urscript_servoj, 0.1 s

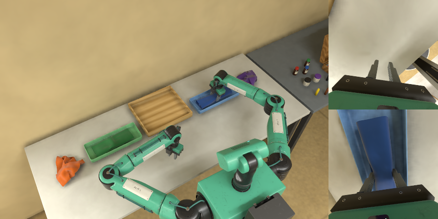R joints 89 41 -92 63 -93 79 -72, 769 -383 29, 15 0 -99, -99 -6 -15, 53. L joints 89 37 -82 122 92 -96 25, 461 113 91, 0 0 -100, -86 -51 0, 29. Torso joints 555. Base. Camera -326 536 1566, 58 -28 -77, -46 -89 -2
servoj([1.5535, 0.7216, -1.6121, 1.0987, -1.6164, 1.3787, -1.2502]) # right
rq_move(132) # right
servoj([1.5483, 0.6516, -1.4391, 2.1244, 1.6101, -1.6838, 0.4342]) # left
rq_move(189) # left
set_torso([0.555])
set_base([0.000, 0.000, 0.0000])

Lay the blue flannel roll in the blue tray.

servoj([1.5571, 0.6698, -1.6164, 1.0015, -1.5800, 1.4561, -1.3009]) # right
rq_move(146) # right
set_base([0.000, 0.000, -0.0004])
